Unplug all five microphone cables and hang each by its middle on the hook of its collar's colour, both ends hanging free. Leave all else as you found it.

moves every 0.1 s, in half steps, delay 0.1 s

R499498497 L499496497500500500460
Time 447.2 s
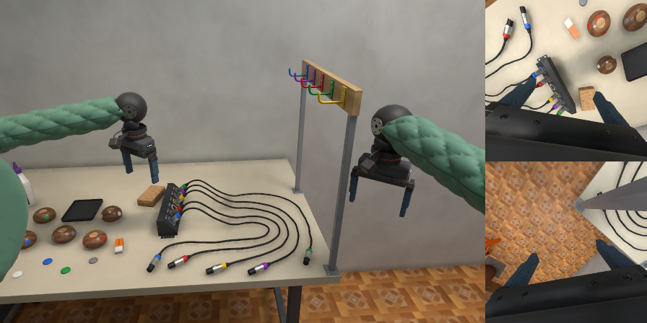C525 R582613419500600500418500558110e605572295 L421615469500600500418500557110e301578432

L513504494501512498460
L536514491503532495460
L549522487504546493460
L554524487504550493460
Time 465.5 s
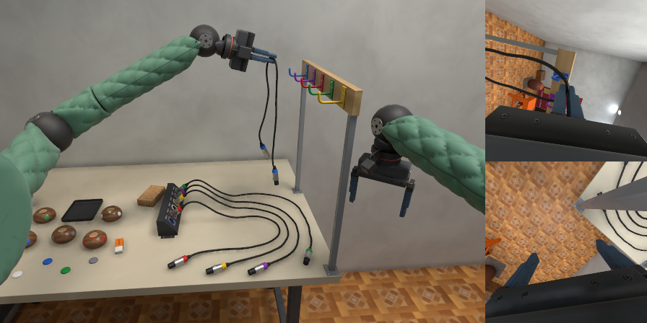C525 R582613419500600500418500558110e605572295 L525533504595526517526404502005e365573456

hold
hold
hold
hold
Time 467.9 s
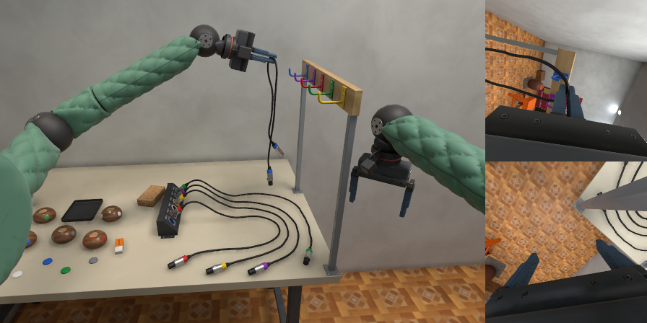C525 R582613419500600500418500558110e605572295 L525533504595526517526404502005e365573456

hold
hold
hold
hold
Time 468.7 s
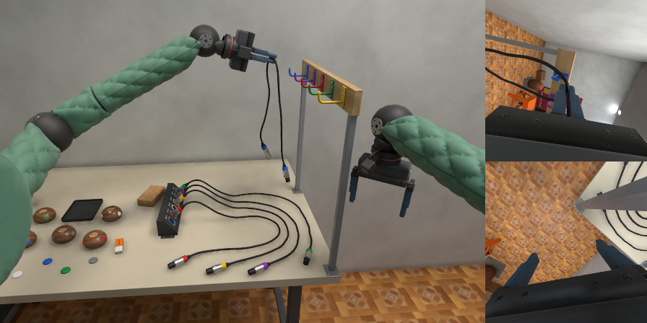C525 R582613419500600500418500558110e605572295 L525533504595526517526404502005e365573456

hold
hold
hold
hold
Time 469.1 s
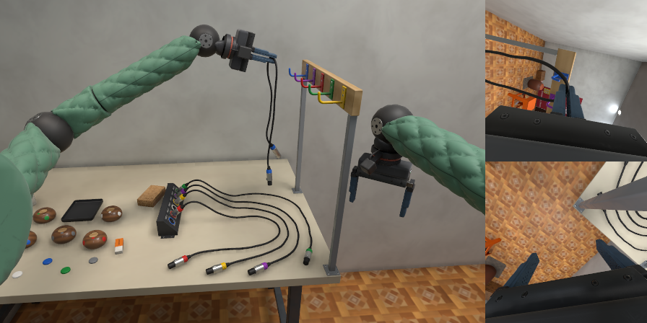C525 R582613419500600500418500558110e605572295 L525533504595526517526404502005e365573456

L513498501
L525498505e537504503
L533498508e545500503
L531496507501498498500
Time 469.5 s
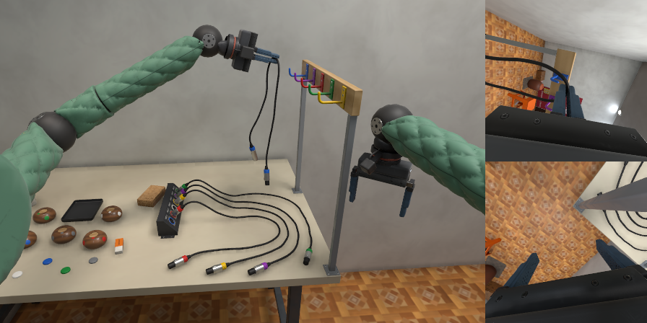C525 R582613419500600500418500558110e605572295 L527534505595526517526404502005e367572456

L531498507
L528498507
L528498507
L530502508
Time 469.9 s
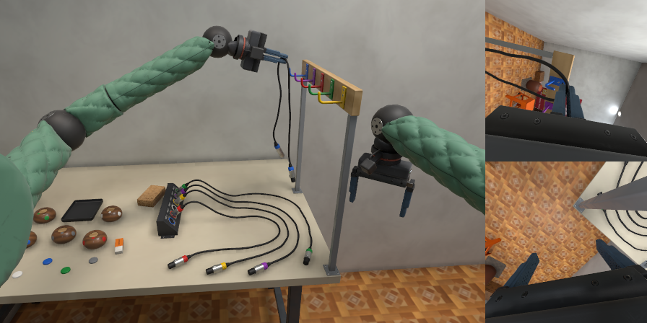C525 R582613419500600500418500558110e605572295 L534534507595526518526403502005e374571456

L530508508
L528516507
L524522507e540514503
L520526505
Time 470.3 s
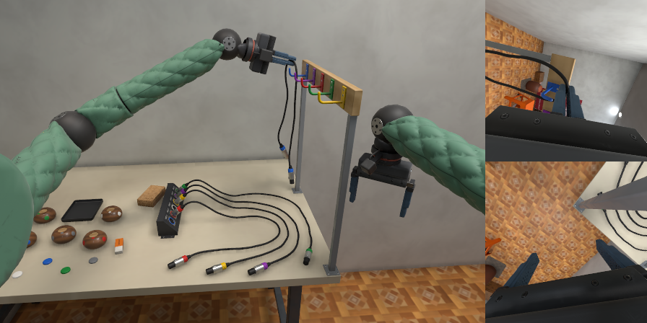C525 R582613419500600500418500558110e605572295 L541537510595526518526403502005e381573457

L512522500500498500500
L504518498500498500540
L498508496
L497502498
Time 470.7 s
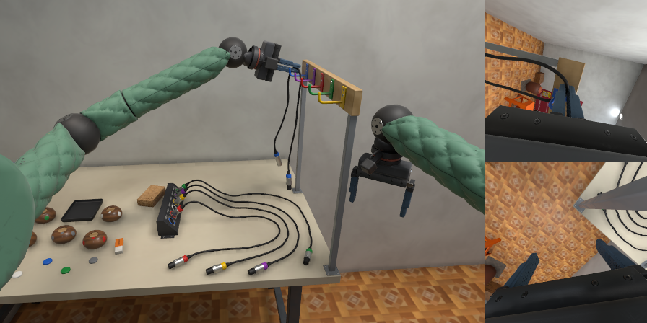C525 R582613419500600500418500558110e605572295 L544542511595526519526403502014e382574457

hold
hold
hold
hold
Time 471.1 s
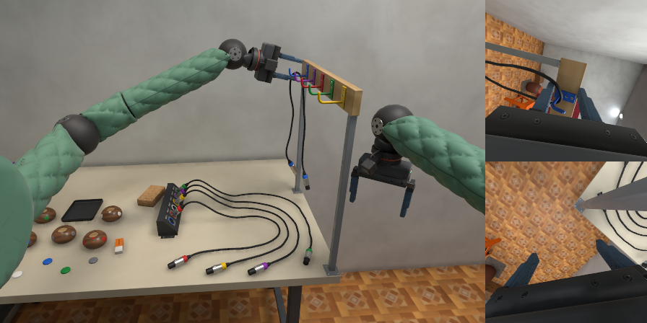C525 R582613419500600500418500558110e605572295 L544543511595525519526403502045e382575457

hold
L495496497
hold
hold
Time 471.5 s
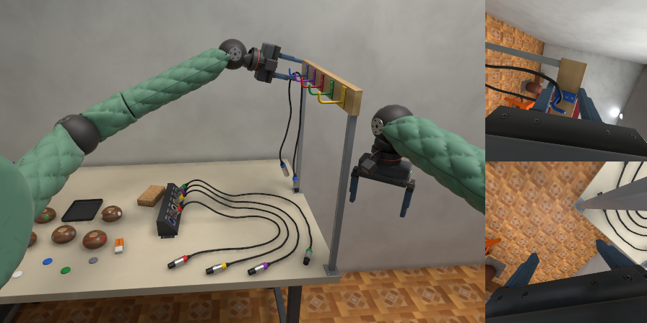C525 R582613419500600500418500558110e605572295 L544543511595526519526403502045e382575457

hold
L476498493
L451498488
L431494487e451512501
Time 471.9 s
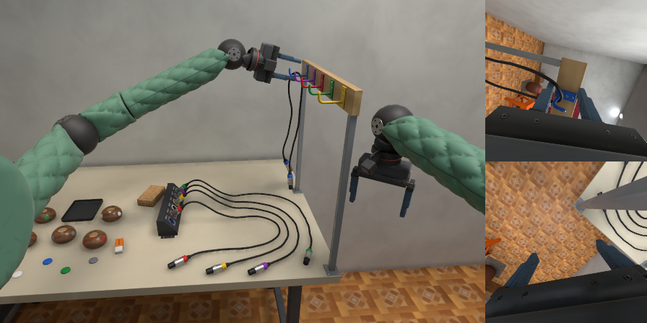C525 R582613419500600500418500558110e605572295 L542543510595526519526403502045e380575457

L423496485e444512500
L422500482499500502500e445514498
L425508482496498502483e445514495
L424516479493494505500
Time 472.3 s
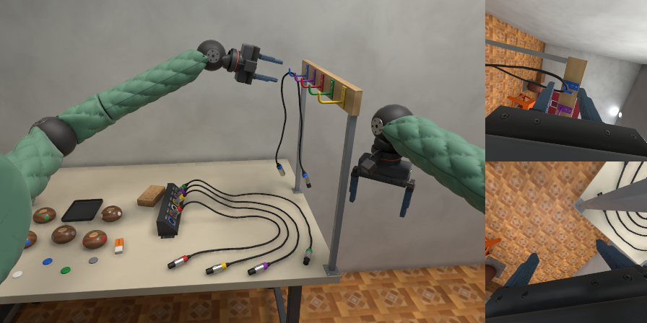C525 R582613419500600500418500558110e605572295 L526544508595526519526403502045e364576456

L422532475488488509500
L420550470480482514500
L420568467472474516500
L418576466468470519500e437496482
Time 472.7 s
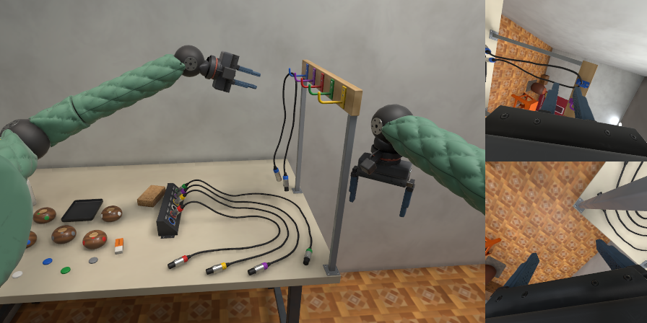C525 R582613419500600500418500558110e605572295 L509552503591534525531406514028e346577453

L416584465466468522500e444494481
L419580464465468524500e456498484
L418584461463468524500e464504486
L418580461464468523500e466506487
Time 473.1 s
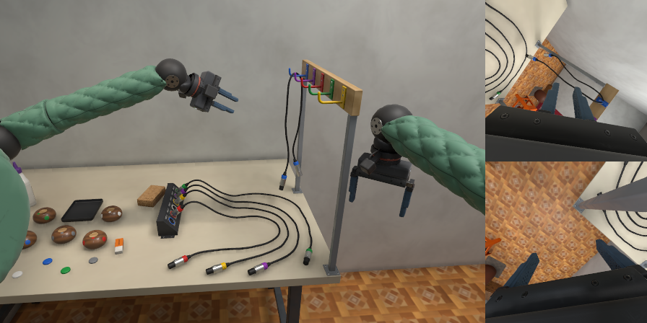C525 R582613419500600500418500558110e605573295 L490570496577554534537419545028e330576448

L417582460465468524500e466508487
L417582460465468524500e472508488
L419580460464468523500e474512489
L416582458464466523500e478512490
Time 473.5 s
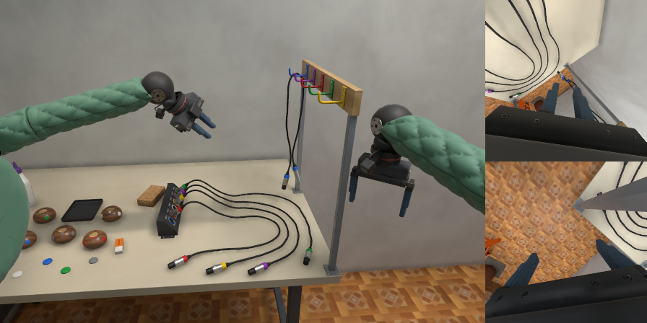C525 R582613419500600500418500558110e605572295 L472588488558574534533440573028e320577443

L416580458465468524500e478512490
L416580458465470524500
L420580458466470522500
L433582463467470520500
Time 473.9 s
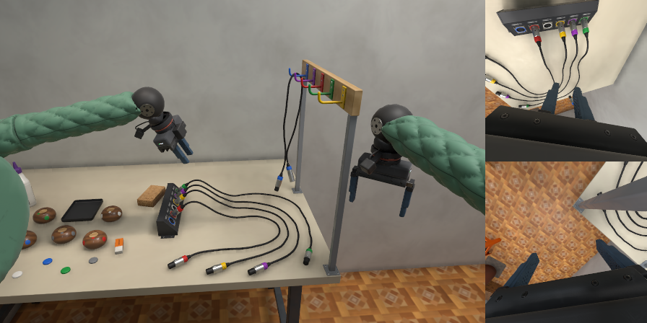C525 R582613419500600500418500558110e605572295 L453607479537590524520467592028e312580439

L451582469471474518500
L474582478475478515500e511516509
L490582485478480515500e525514517
L502568492481484512500e532512521
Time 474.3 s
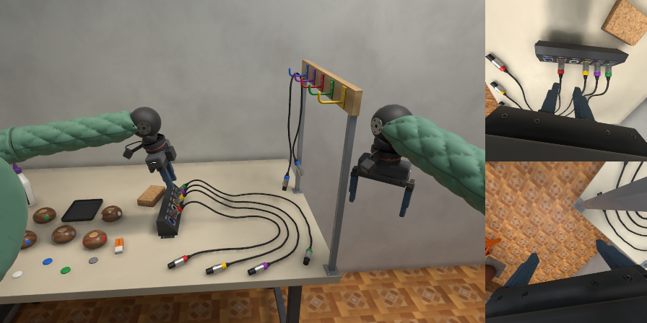C525 R582613419500600500418500558110e605572295 L442623473523597511505487599028e308585438

L506554494486488508500e533508519
L502526497493494505500e522506513
L500504496
hold
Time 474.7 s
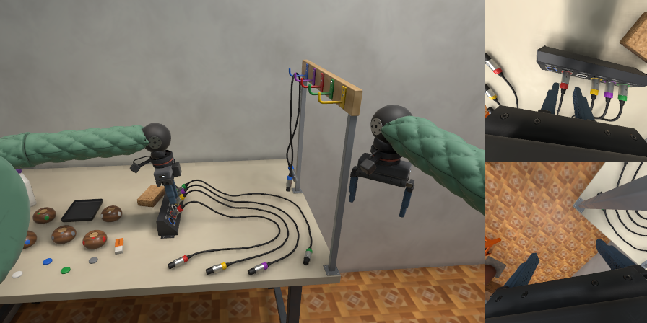C525 R582613419500600500418500558110e605573295 L442638472514599501494500600028e312586440

hold
L501496498
hold
L503496499
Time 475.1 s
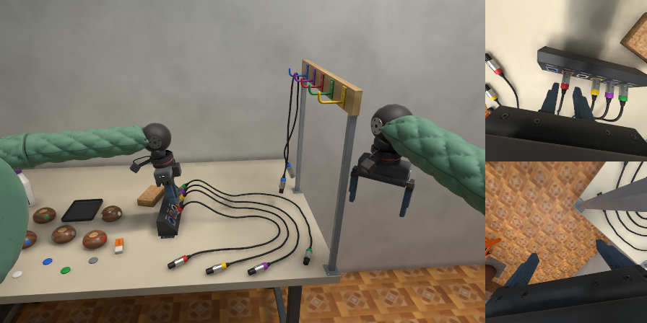C525 R582613419500600500418500558110e605573295 L442638472514599500494500600028e312586440

L504496498
hold
hold
L501496498
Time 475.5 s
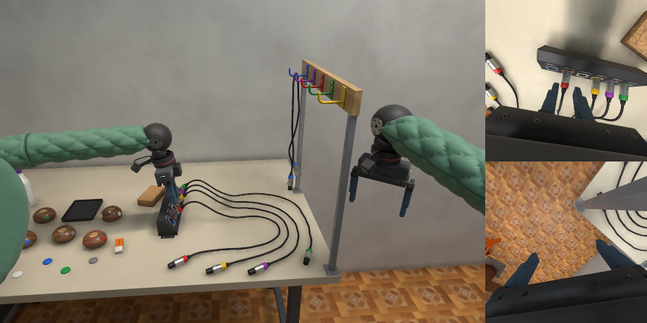C525 R582613419500600500418500558110e605573295 L443638472514599500494500600028e313586441

hold
hold
hold
L504518498
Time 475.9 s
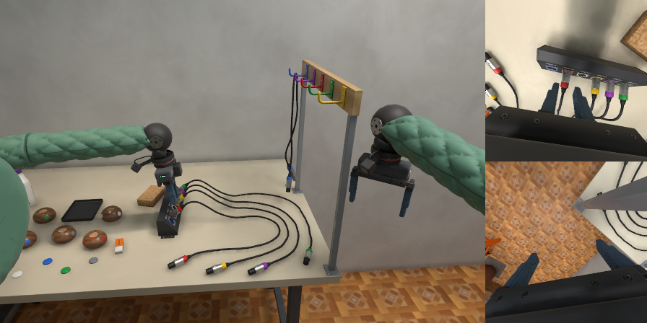C525 R582613419500600500418500558110e605573295 L443638472514599500494500600028e313586441

L506540497
L508544498
L505538499
L505532499
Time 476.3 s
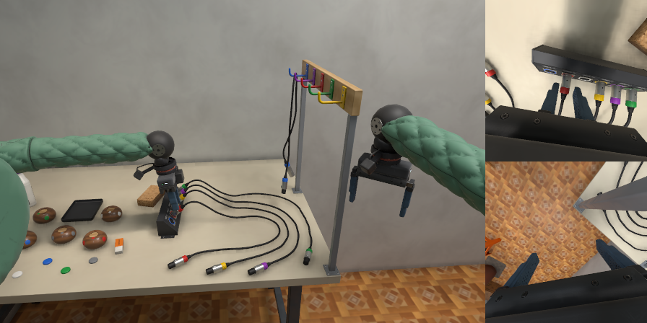C525 R582613419500600500418500558110e605573295 L444645472514599500494500600028e314589441

L504526498
L502514497
hold
hold
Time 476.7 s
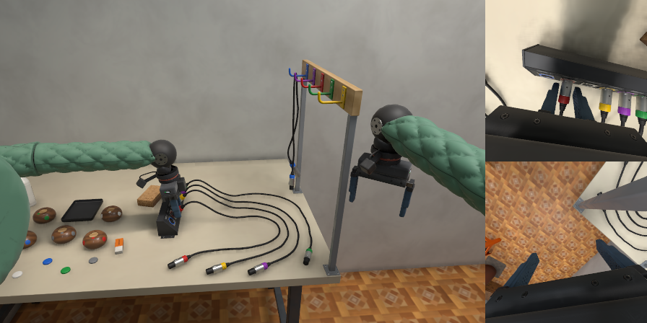C525 R582613419500600500418500558110e605573295 L445652472514599500494500600028e314591442

L501496498500500500472
hold
hold
hold
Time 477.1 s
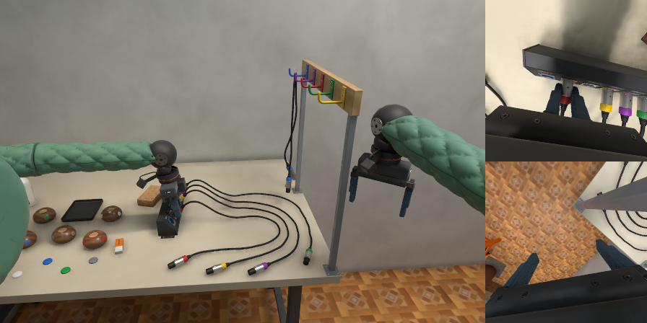C525 R582613419500600500418500558110e605573295 L445652472514599500494501600018e315591442

hold
hold
L503494499
L512486500
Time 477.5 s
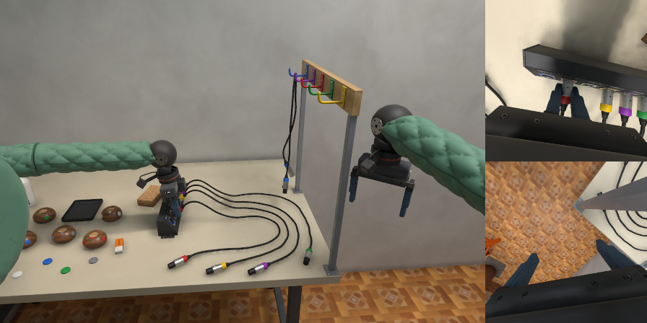C525 R582613419500600500418500558110e605573295 L445652472514599500494501600017e315591442

L525474501e532488516
L537464501
L537464496502500501500
L521476475500496507500
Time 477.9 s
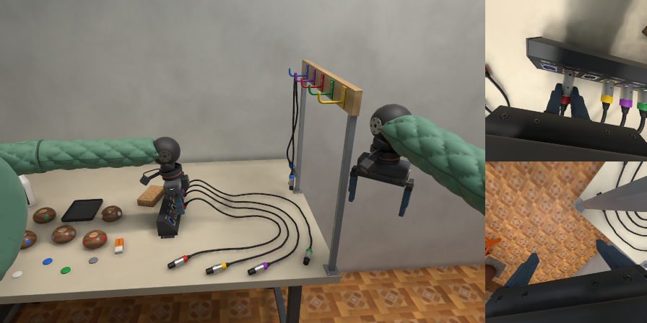C525 R582613419500600500418500558110e605572295 L449648472514599500494501600017e319589444

L509482452499492513500
L496486424497488521500
L487490404494484526500e539486516
L473496399496484527500e532484512
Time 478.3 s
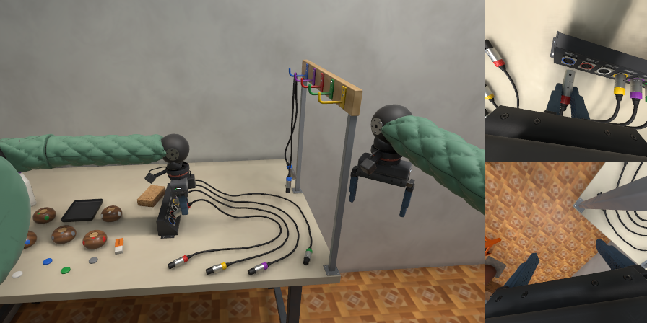C525 R582613419500600500418500558110e605572295 L452645465506600500490501599017e324586446

L459502400496486527500e519488507
L445508412494488522500e498502499
L433514424493488519500e483508493
L431520439495490516500e474512489
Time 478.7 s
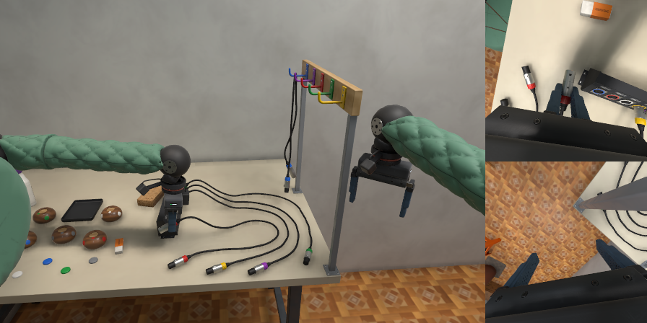C525 R582613419500600500418500558110e605573295 L445645444487599497479500598017e325584446

L436526447496492514500e474516489
L444534460497494512500e482518492
L455538474497496510500e485518494
L465536484499498506500
